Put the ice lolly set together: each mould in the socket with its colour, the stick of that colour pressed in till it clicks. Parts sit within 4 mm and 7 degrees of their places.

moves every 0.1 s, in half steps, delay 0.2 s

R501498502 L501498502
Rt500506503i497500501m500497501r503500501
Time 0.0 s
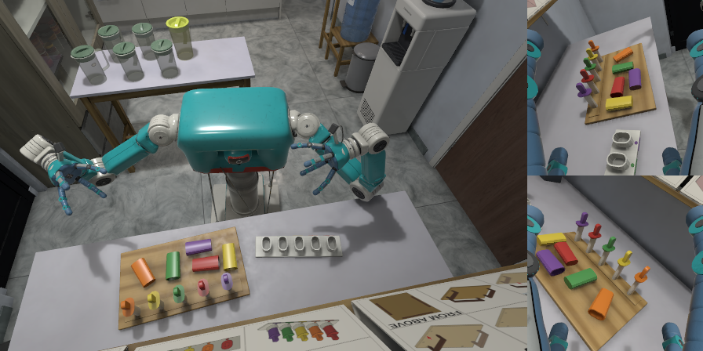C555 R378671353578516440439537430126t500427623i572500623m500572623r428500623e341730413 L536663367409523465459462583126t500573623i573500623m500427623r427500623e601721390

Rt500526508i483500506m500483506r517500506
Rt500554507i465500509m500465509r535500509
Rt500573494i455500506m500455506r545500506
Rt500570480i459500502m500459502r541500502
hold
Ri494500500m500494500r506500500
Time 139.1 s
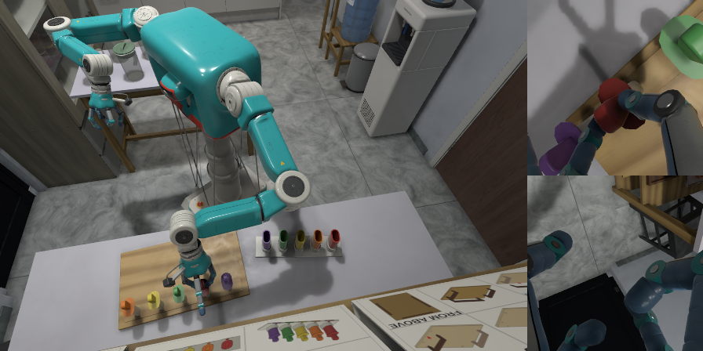C555 R361686432483590461431460440056t500450623i519500591m500520623r481500591e320639506 L461710299510590458403500476010t500512623i596500608m500488624r406500611e523662348

Lt500483488i495500504m500525481r501500500
Lt500474479m500536466r503500502
Lt500473477i495500504m500536464r504500503
Lt500472477i495500504m500536465r504500503
L500494500t500473478i495500504m500536466r502500502
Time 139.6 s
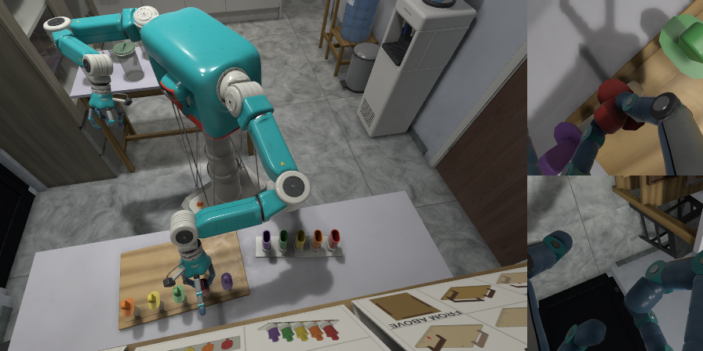C555 R361686432483590461431460440056t500450623i519500591m500520623r481500591e320639506 L461710299510590458403500476005t500509622i592500612m500491622r412500615e523662348

L500482500i494500504r501500501
L503464501i494500504
L501442502i494500504r501500500
L501426506i494500503
L509424527500502500500i495500503
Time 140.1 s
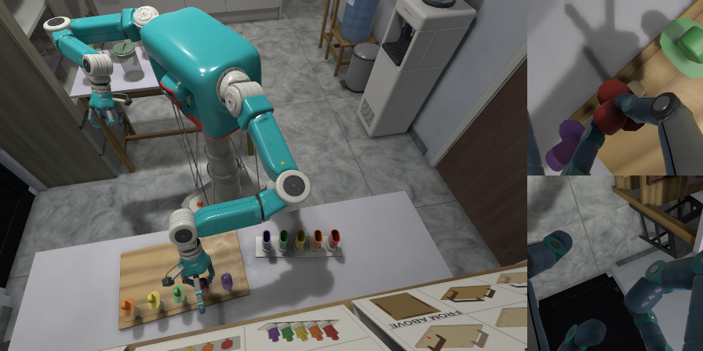C555 R361686432483590461431460440056t500450623i519500591m500520623r481500591e320639506 L461705299510590458403500476005t500509622i585500617m500491622r414500617e523659347

L522432550500504500500
L542450556i496500502e554454522
L560466551502504499500e565432532
L566478545503504501500e571438542
L564484539503504501500e564486546
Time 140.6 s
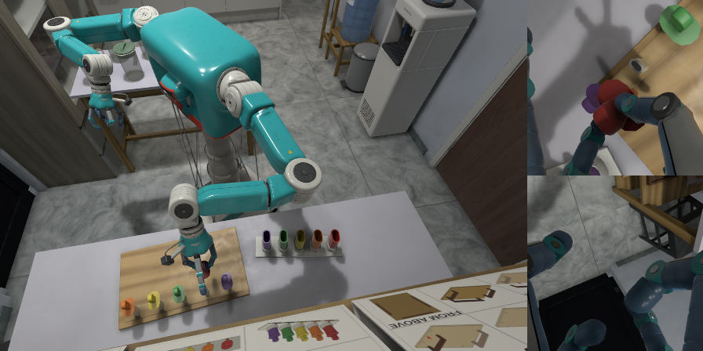C555 R361686432483590461431460440056t500450623i519500591m500520623r481500591e320640506 L469688310509590457402500479005t500509622i577500621m500491622r419500620e534645351

L565486532500504500500e558526547
L574490528500504500500e561550557
L588486532500506500500e566558573
L601486534500506500500
L607490533499506498500
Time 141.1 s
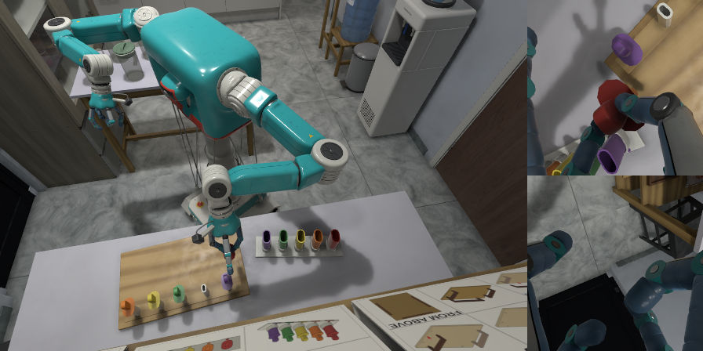C555 R361686432483590461431461439056t500450623i519500591m500520623r481500591e320639506 L485686318506590458401499483005t500509622i577500621m500491622r419500620e552651366

L607492528499504498500e556534600
L606494526501504497500e549524601
L606494526502506499500e541522603
L606496526500506500500
L605498525499506498500
